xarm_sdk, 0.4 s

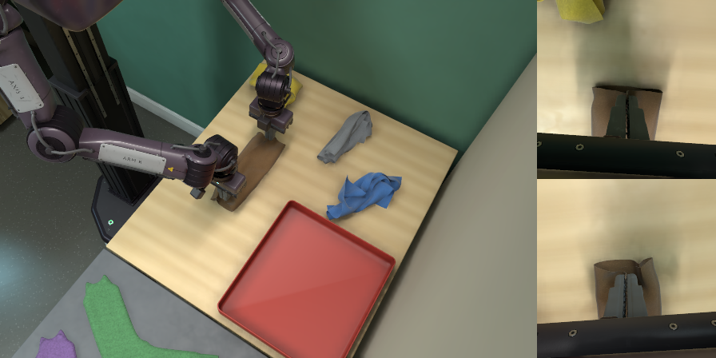R 417 -73 832, 0 0 -100, -100 1 0, 2. L 419 148 840, 0 0 -100, 100 0 0, 2. Base. Camera 799 -510 1957, -24 42 -88, 85 53 2
right.set_servo_cartesian([417.1, -73.4, 831.6, 179.9, 0.1, -90.3])
right.set_gripper_position(16)
left.set_servo_cartesian([418.8, 148.2, 839.8, -179.9, -0.1, 89.8])
left.set_gripper_position(13)
base.move(0.0, 0.0, 0.0)

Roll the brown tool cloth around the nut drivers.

right.set_servo_cartesian([420.6, -73.1, 838.0, 180.0, 0.1, -90.3])
right.set_gripper_position(4)
left.set_servo_cartesian([422.8, 148.3, 843.8, -179.9, -0.1, 89.8])
left.set_gripper_position(3)
base.move(-0.1, -0.1, 0.0)
